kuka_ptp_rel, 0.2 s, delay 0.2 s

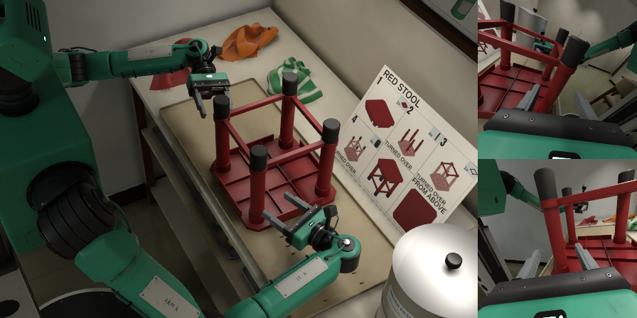R joints 27 25 -20 73 -59 99 -87, 557 -169 123, -32 95 0, 95 32 0, 71. L joints 33 42 -35 91 -55 77 -66, 551 157 178, -18 -96 -23, -97 14 21, 70. Torso joints 679. Base. Camera -1 -1039 1378, 32 61 -73, 89 -46 0

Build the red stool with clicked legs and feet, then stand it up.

L: PTP_REL {A1 0.61, A2 -3.81, A3 0.10, A4 -7.86, A5 1.82, A6 7.06, A7 -9.74}
L: GRIP(73.0)
